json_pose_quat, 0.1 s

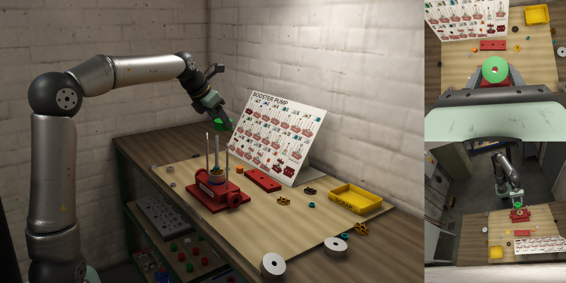R 574 156 285, 58 0 -82, 1 -100 0, 57. Base. Camera 27 -688 597, 48 80 -35, 85 -52 -1
{"arm": {"position": [0.574, 0.156, 0.285], "rotation": [0.001, 0.953, 0.003, 0.303], "gripper": 0.057}, "base": [0.000, 0.000, 0.000]}

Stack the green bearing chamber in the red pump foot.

{"arm": {"position": [0.563, 0.176, 0.274], "rotation": [0.000, 0.953, 0.004, 0.302], "gripper": 0.052}}
